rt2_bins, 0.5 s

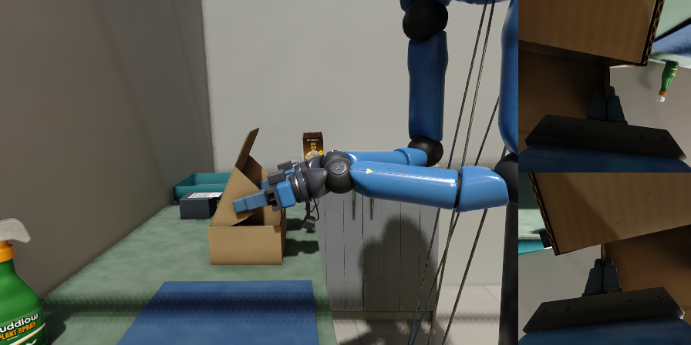R 565 -95 130, 96 -13 -26, 14 99 3, 6. L 583 100 136, 97 -6 -26, 6 100 -1, 6. Base. Camera 479 854 329, 8 -98 -16, -100 -7 -6

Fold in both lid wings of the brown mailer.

0 123 128 119 120 98 136 255 123 129 119 129 96 119 211 128 128 128
